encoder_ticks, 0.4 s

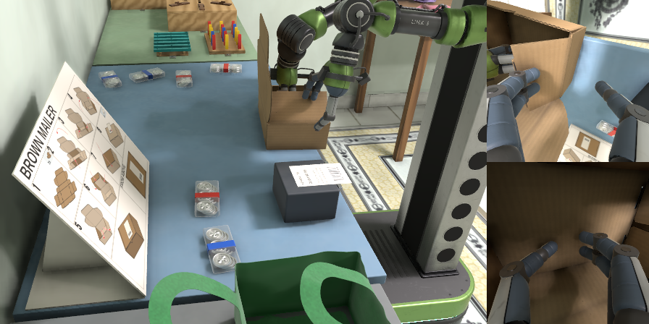R joints -34 6 74 -21 -90 -54, 436 5 827, 6 30 -95, -2 95 30, 29, tips 0 -23 146, 12 23 147, -12 23 147. L joints -7 -17 113 -18 -87 -76, 403 169 928, 24 -39 -89, 0 92 -40, 78, tips 0 48 145, 12 -46 147, -12 -48 147. Torso joints 784. Base. Camera 722 1138 1416, -13 -83 -54, -99 14 2
1663,2116,2887,1813,1026,1438,29,0,-23,146,12,23,147,-12,23,147,1974,1849,3335,1841,1061,1180,78,0,48,145,12,-46,147,-12,-48,147,784,0,0,2048

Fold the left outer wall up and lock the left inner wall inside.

1665,2116,2874,1822,1039,1440,36,0,-29,148,12,24,146,-12,23,146,1825,1884,3273,1724,1033,1297,79,0,48,145,12,-50,147,-12,-47,147,783,0,0,2048
